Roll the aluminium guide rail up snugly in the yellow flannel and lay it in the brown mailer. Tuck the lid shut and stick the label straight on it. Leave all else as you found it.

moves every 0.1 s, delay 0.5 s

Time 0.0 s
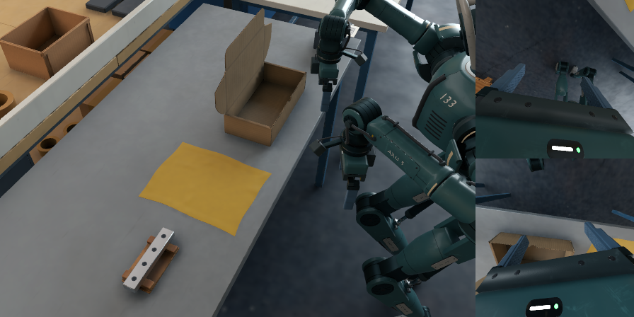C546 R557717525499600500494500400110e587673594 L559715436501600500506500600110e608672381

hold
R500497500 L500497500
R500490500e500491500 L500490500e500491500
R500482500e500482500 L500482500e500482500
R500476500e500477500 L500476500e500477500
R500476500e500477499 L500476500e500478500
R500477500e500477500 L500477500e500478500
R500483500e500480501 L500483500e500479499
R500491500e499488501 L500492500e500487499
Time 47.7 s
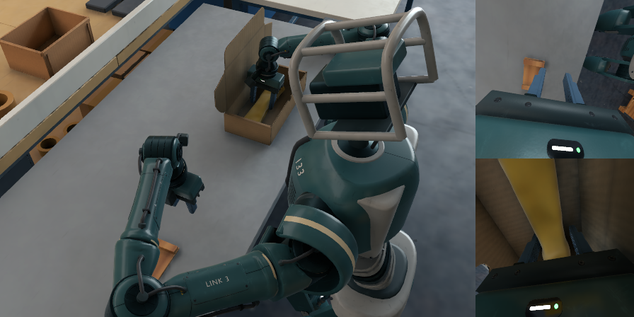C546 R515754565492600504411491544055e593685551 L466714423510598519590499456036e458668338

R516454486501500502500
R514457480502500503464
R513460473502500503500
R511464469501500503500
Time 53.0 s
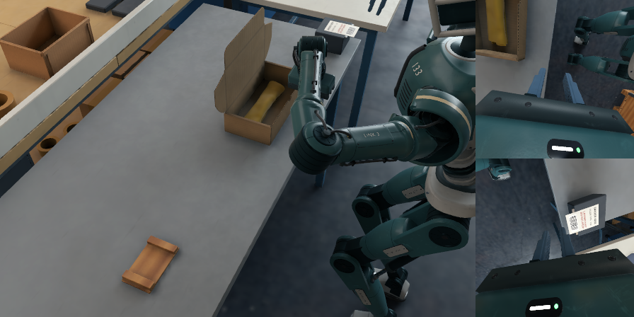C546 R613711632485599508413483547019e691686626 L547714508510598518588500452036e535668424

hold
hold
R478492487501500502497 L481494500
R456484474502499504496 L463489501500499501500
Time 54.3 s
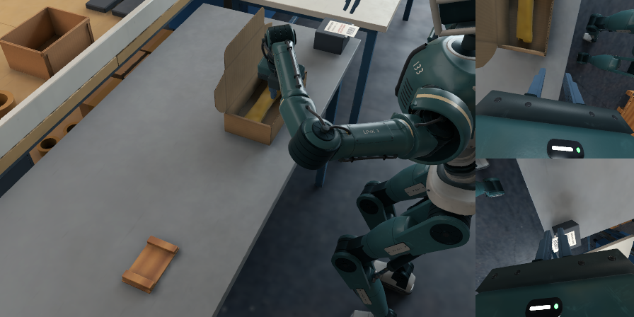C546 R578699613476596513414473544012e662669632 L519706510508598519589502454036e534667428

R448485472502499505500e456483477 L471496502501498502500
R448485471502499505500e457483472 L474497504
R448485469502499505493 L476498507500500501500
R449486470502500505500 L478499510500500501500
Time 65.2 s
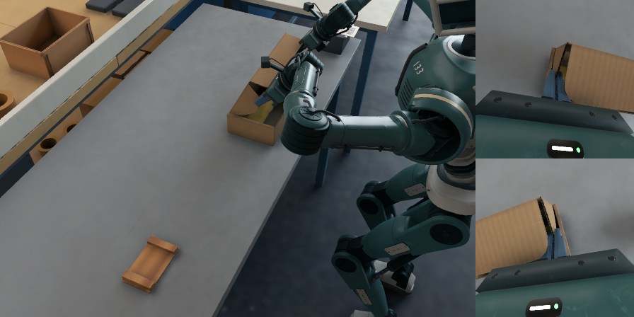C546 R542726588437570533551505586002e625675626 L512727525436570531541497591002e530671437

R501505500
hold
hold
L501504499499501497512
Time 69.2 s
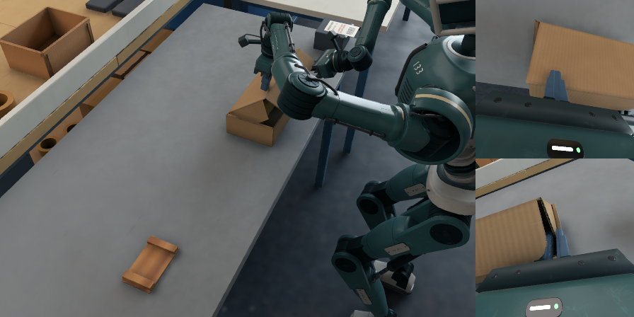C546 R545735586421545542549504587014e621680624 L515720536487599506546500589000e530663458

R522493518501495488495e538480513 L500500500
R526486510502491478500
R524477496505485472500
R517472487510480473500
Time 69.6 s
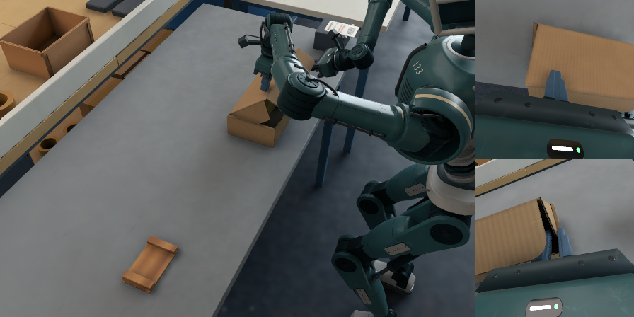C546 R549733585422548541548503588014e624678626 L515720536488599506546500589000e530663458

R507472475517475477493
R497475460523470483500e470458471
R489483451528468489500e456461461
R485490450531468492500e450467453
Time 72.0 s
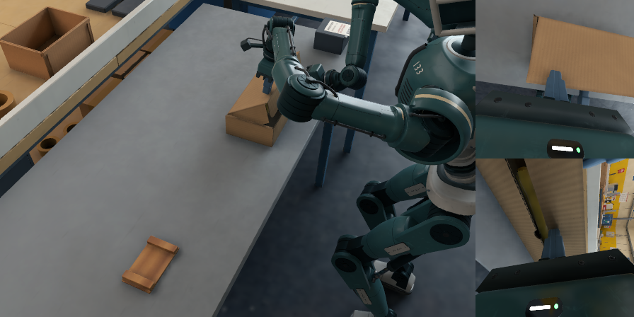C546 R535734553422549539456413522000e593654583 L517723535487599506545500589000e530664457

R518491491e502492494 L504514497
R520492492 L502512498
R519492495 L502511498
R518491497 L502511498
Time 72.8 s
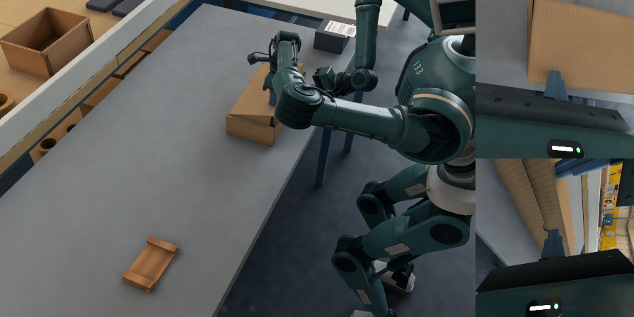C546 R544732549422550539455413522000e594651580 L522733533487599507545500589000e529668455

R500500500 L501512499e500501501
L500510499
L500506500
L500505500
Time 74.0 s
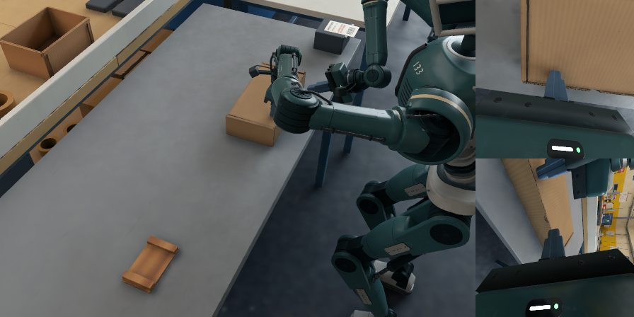C546 R550728548422550539455413522000e595649580 L523742532487599506545500589000e528671456

R511498553497500493506e557524561 L473475482499499498500
R515499555497500493500e564534558 L465476475499499497500
R518499553497501494511e566538547 L462480473499500497500
R520499550497501494500e566540536 L467485477499500498500
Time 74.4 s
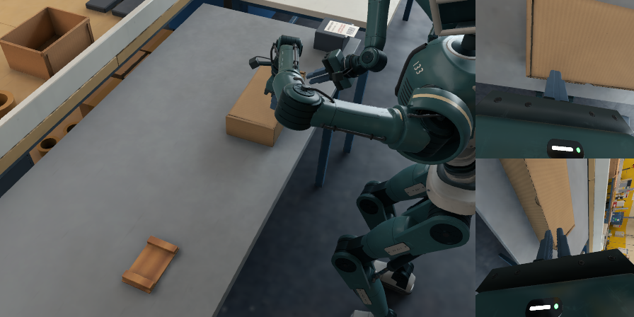C546 R552728569430562535445421528010e612644602 L522730532488599506545500589000e529666454

R521500547497500494503e562539524 L476490483498500498500
R522501545e560539516 L487495491
R523501543501500500500e557536508
R525501541
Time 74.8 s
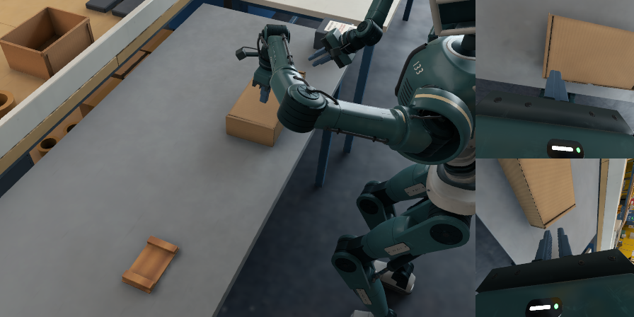C546 R559727591436570532437429531019e639657625 L508720522492600505545500589000e530665447

R528501539501500501504
R530502537501499502500 L500500500
R533502536501499502503
R537503534501500501500
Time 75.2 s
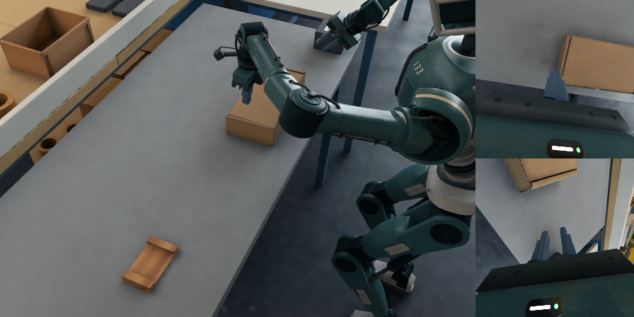C546 R567727608440574530434433533022e665673632 L501717518494600503545500589000e530665446

R539504532501500501500
R541505530501500501500
R543505529501500501504
R546506527501500501500
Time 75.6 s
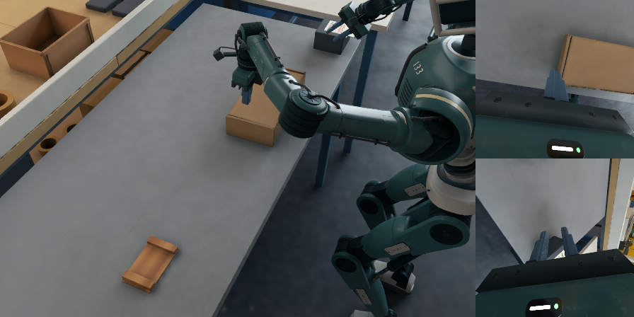C546 R582727627437572530435430532029e690688627 L501717518494600503545500589000e530665446

R544506523501500501500
R528504514
hold
R500501500
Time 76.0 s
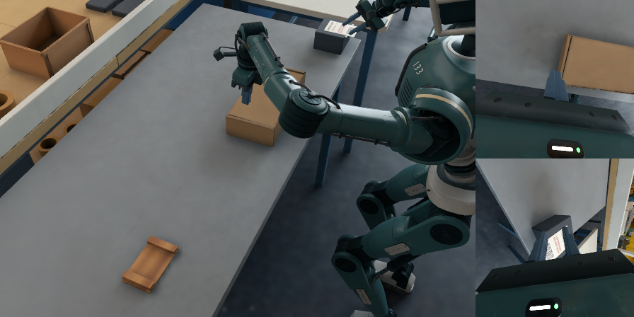C546 R600729640436570531437429531033e709701613 L501717518494600503545500589000e530665446

hold
R499501500500500501500
R493507504502500505500
R486514507504500508500e499507499
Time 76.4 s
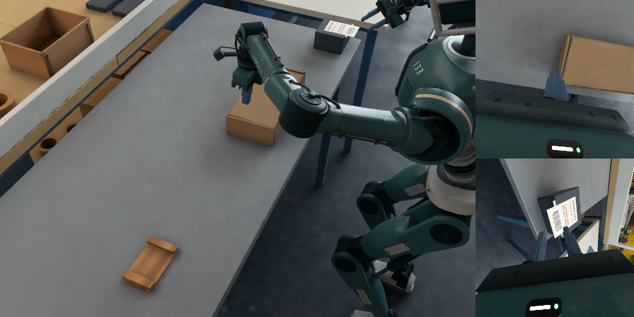C546 R612731646435569532438428530033e717706603 L502717518494600503545500589000e530665446

R484516507504500507500e495507503
R484514507503500506496
R483511508502500505500
R484508507501500504470
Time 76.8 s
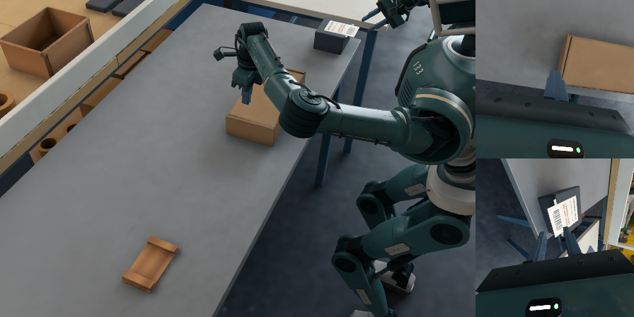C546 R611732647433567532440426529033e717706603 L501717518494600503545500589000e530665446

R490505504501500502500
hold
hold
hold
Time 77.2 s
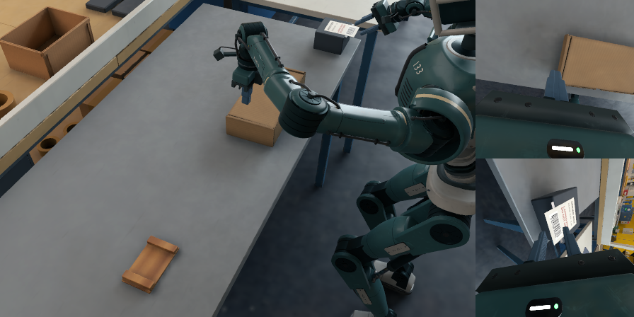C546 R604738650427559535447419526029e715707605 L501717518494600503545500589000e530665446

hold
R500499500
R501500500
R502497499
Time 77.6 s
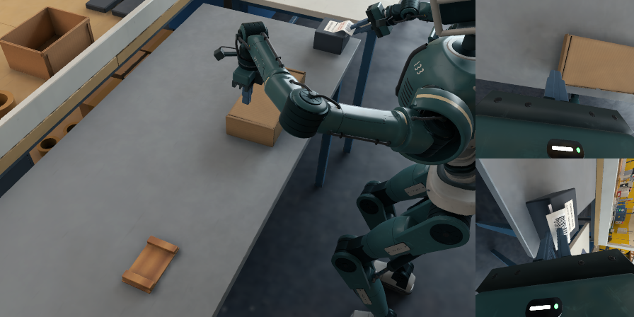C546 R601739651426557536448418525000e713707607 L501718518494600503545500589000e530665446

R503492499
R505485498
R505475498e501501499
R502469499e499501501
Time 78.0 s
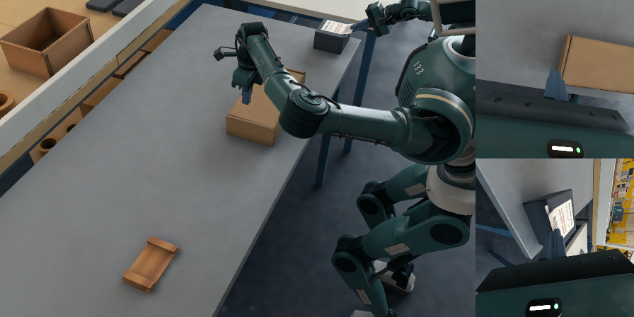C546 R601737651425555536450417524001e713707607 L501717518494600503545500589000e530665446

R501468500e498499503
R500472499
R495481495
R487489491
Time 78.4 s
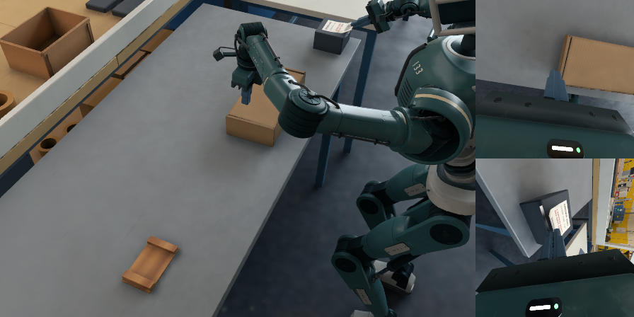C546 R602732651426557536449418525000e713706607 L502717518494600503545500589000e530665446

R476493484
R467494477
R458494469500501500500
R452495464
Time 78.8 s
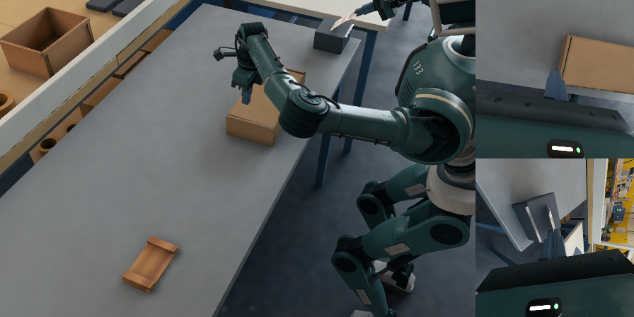C546 R601719650426557536448418525000e712705609 L501717518494600503545500589000e530665446

R448496460
R448497459
R449497457e427455518
R452498456e426458509
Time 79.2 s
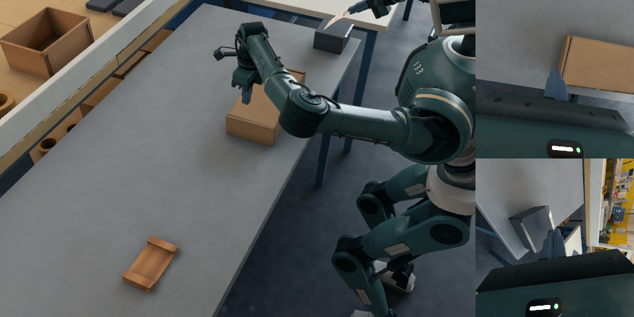C546 R590716643426557536448418525000e702697619 L501717518494600503545500589000e530665446

R459498458e433467501
R465500458e436476494
R469499459
R470499458500500501500
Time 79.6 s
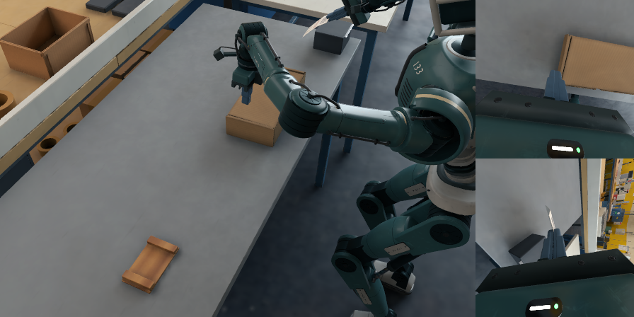C546 R565715623427558536448418525000e675678631 L501717518493600503545500589000e530665446

R472501458
R473501457500500500500e447488477
R474501455
R474501453
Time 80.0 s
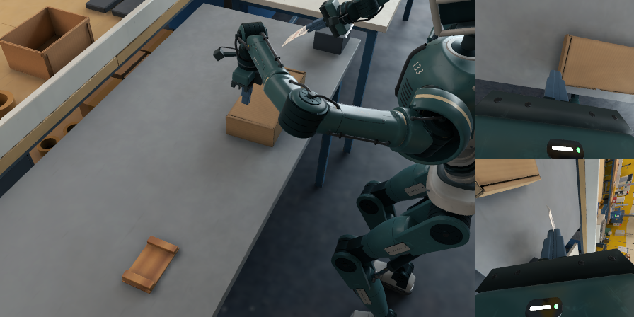C546 R549714605427558536448418525000e648667630 L501717518493600503545500589000e530664446

R476503453
R477502451e456498464
R479503450e459498460
R482504452
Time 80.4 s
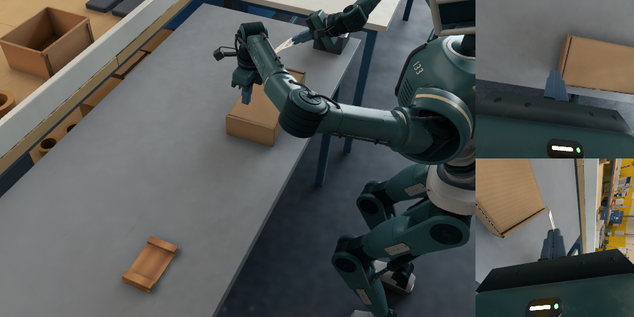C546 R538715589427557537449418526000e624662621 L501718518494600503545500589000e530665446

R489502470
hold
R500500500
hold
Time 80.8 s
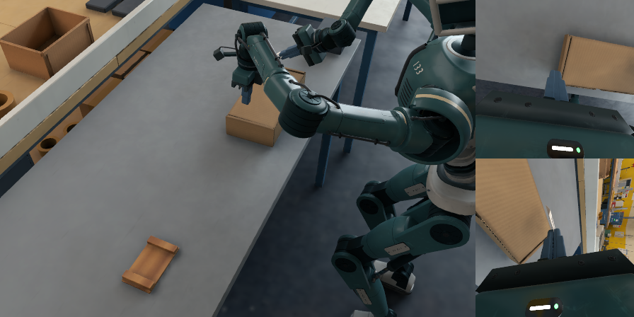C546 R528716569427557537449418526000e605661607 L501717518494600503545500589000e530665446

R500501500
R501507499500496500500
R503513497500493500500
R504516498
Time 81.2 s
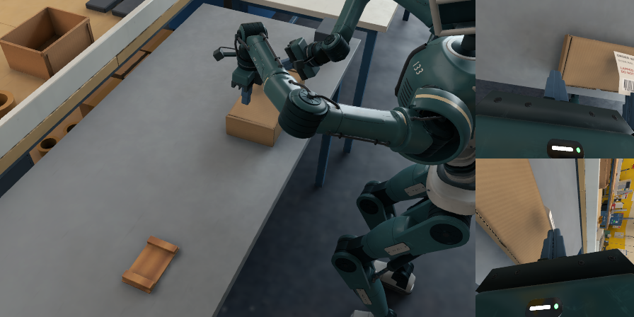C546 R524716558427557537449418526000e599662601 L501717518494600503545500589000e530665446

R504516498
R507515497
R511515495
R511515495
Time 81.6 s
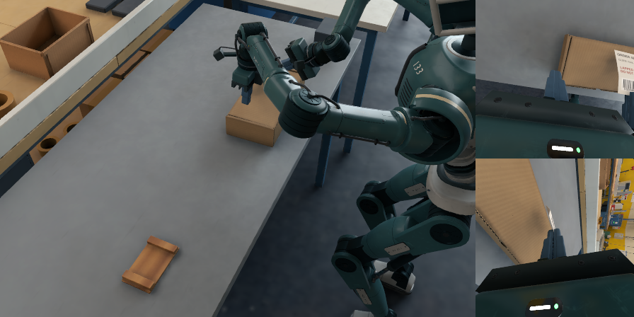C546 R524719558425557534448418524000e600664602 L501717518494600503545500589000e530665446

R509516496
R507517497
R505516498
R503514499
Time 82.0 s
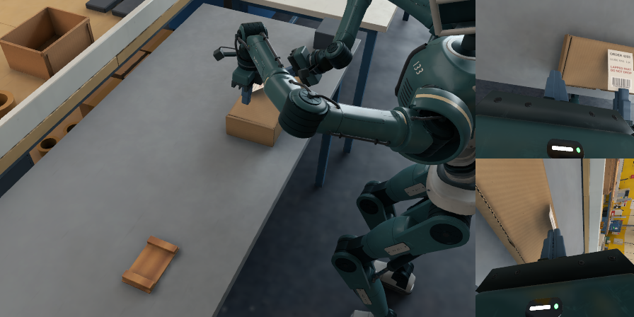C546 R526725557425557532447418523000e599667602 L501717518494600503545500589000e530665446

R502511500500500500510
R501507500
hold
hold
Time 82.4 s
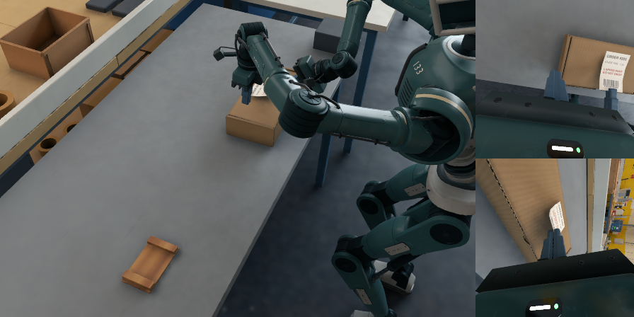C546 R530732555425557532447418522000e597671602 L501717518494600503545500589000e530665446

R501499499
R506494497
R513489494 L500501503
R518486492e502488498 L501505519499498498500
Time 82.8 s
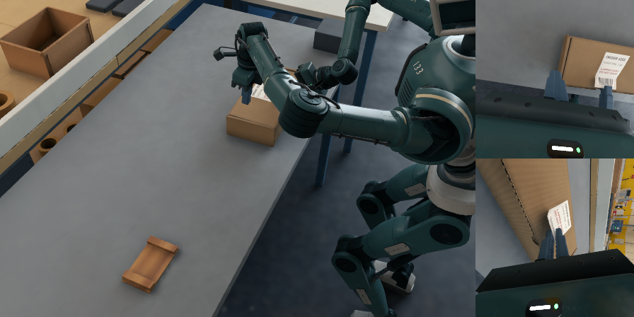C546 R531736555425557532447418523010e596673601 L501717518494600503545500589000e530665446

R521486492500500500504 L502511537498496495500
R522486496499500498500 L503515548498496495500
R523485504498500495500 L504517551499497497500
R526484524497500492500 L506516549
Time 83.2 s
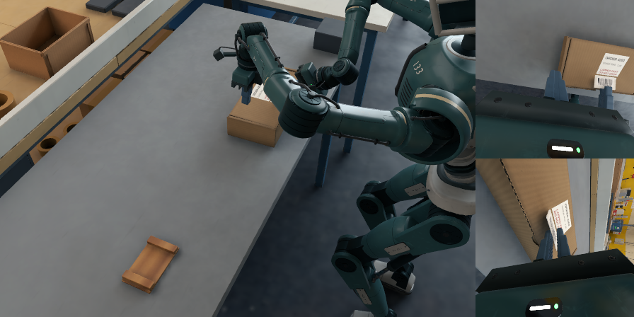C546 R532735554425557532447418523010e597672601 L501718518494600503545500589000e530665446

R528483543496500490503 L507515545e507508545
R529483557496501489500 L509515542500500500500e510507541
R528483563495501488500 L510516538
R524487556495500488500 L509517533
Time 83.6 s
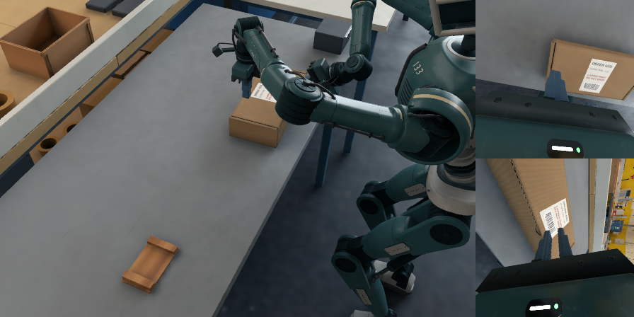C546 R542728551426559531446419523014e600666603 L502722534499600500540500592000e529668466

R518491542495500489500 L508518527
R509495522497500492500 L506520519
R502498508499500496503 L504520512
L502513506
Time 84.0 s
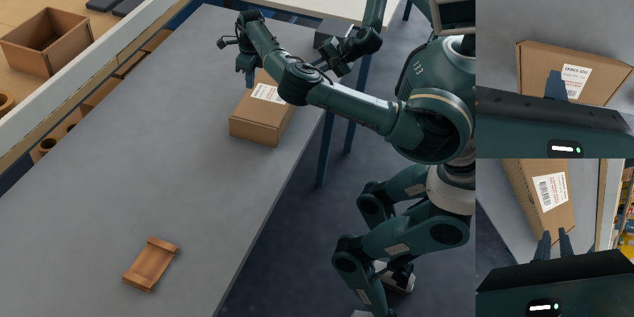C546 R555720574437573527433431529017e626662623 L507730555500600499540500592000e534672485

hold
hold
hold
hold
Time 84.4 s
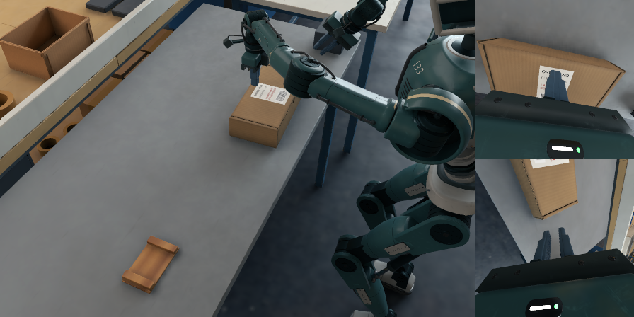C546 R561718585445581523426441532017e641664628 L509737563500600500540500592000e537678494

hold
L500506500
L500511500
L500510500
L500504500
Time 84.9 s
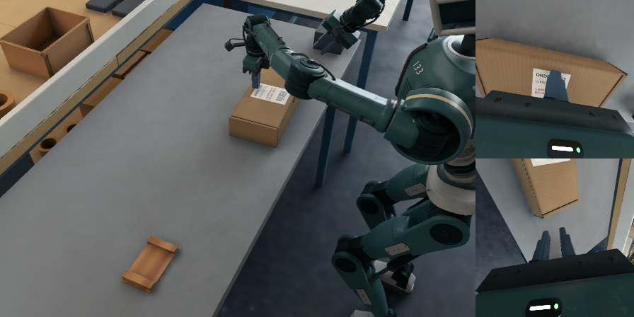C546 R560718585446581523426441532020e641664628 L510739564500600500540500592000e537679494

R500501500 L500499500
L502495499
L513495495e495491490
L523498490e492488481
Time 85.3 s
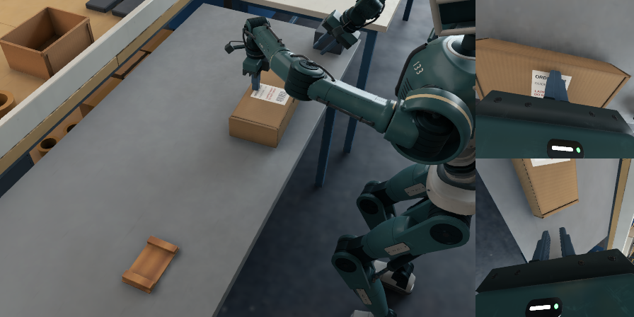C546 R561717585446581523426441532020e640664628 L510741564500600500540500592000e537680494

Re500496498 L518505492
L506509497
L501508500
L500504500
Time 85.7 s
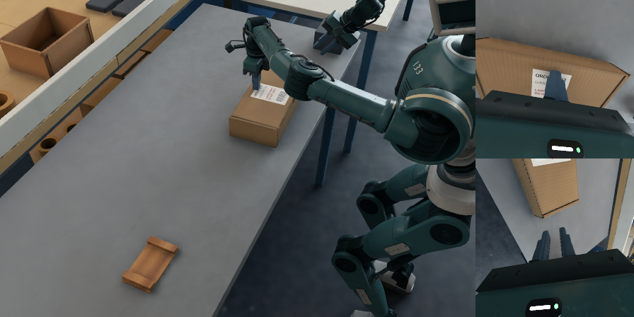C546 R560718585446581523426441532020e640664628 L512740563500600500540500592000e536678492

L500499500
L503494499
L514494495
L523499490
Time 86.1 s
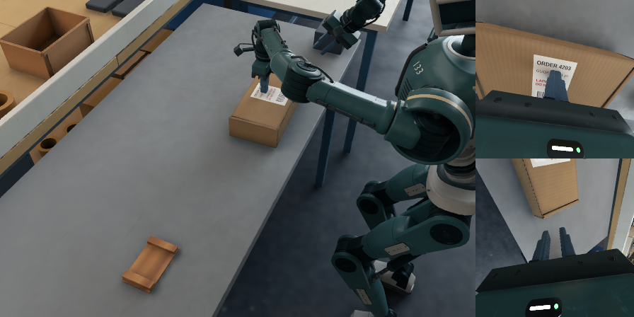C546 R561718585446581523426441532020e641663628 L517742561499600500540500592000e535677489

L517506492
L506509497
L501507500
hold
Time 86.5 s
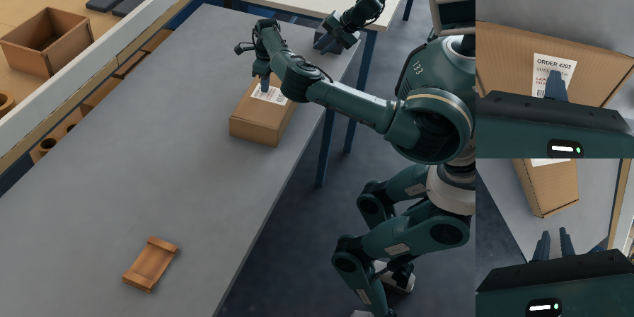C546 R561718585446581523426441532020e641663628 L520740559500600500540500592000e534676487

L500499500
L502494499
L513494495e499492493
L523499491e498491490
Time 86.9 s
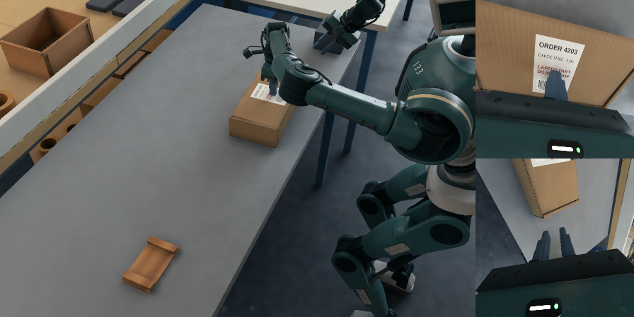C546 R561718585446581523426441532020e641663628 L523742558500600500539500592000e533676484

L518506492
L507510497
hold
hold
L500499500
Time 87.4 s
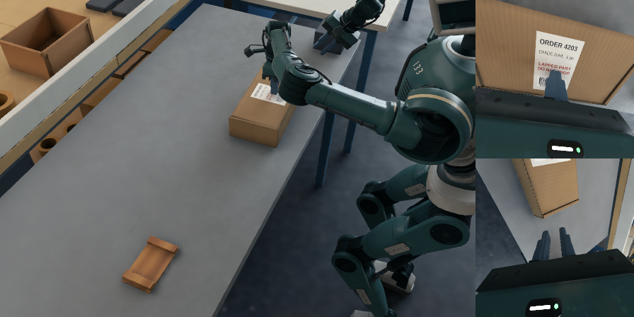C546 R561718585446581523426441532020e641663628 L527740557500600500540500592000e532673482

L500492500
L500481500
R500499500500500500506 L500473499501500501511
L500472494501500502500
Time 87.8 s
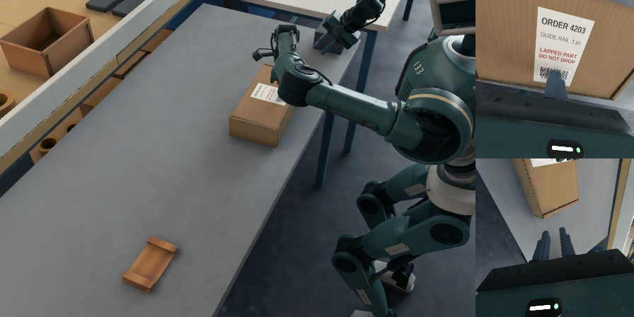C546 R561718585446581523426441532020e641663628 L530742555500600500540500592000e532673481

R500500500500500500508 L499473487501500503519
L497473478501500504500e499481475
R500500500500500500505 L496473470502500505511e499479467
L496475461502500504500e499482458
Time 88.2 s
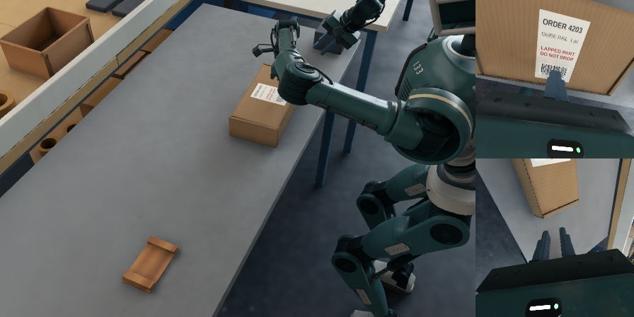C546 R561718585446581523426441532026e641663628 L530734555499600501540500592007e532670480

R500500500500500500505 L496476454501500504510
L495477446501500504500
L495479445501500504500
L496487463
